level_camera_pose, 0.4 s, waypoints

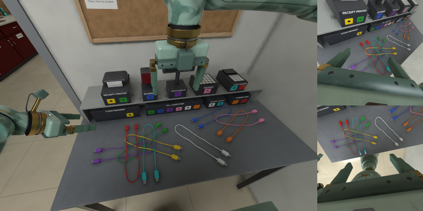R 50 208 283, 0 100 0, 99 0 17, 110. L -286 373 288, 51 67 54, 81 -17 -56, 110. Base. Head -10 45. Camera 639, 0 70 71, 100 0 0
R512552321500600500599500517110 L429593322551567554581483444110 B500500500 E500500

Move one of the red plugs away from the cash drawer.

R511552320498600498599502517110 L403608310526572564592500462110
